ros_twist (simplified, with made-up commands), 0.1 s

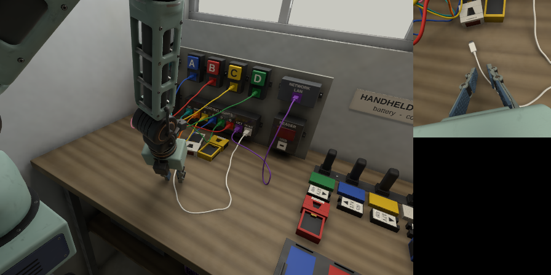R 433 -43 827, 44 17 -88, 37 -93 1, 29. Base. Camera -10 -394 1307, 75 42 -52, 53 -84 8

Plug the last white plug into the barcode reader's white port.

twist: {linear: {x: 0.008, y: 0.003, z: 0.010}, angular: {x: 0.00, y: 0.00, z: 0.00}}
gripper: {position: 0.029}
cmd_vel: {linear: {x: 0.000, y: 0.000}, angular: {z: 0.00}}
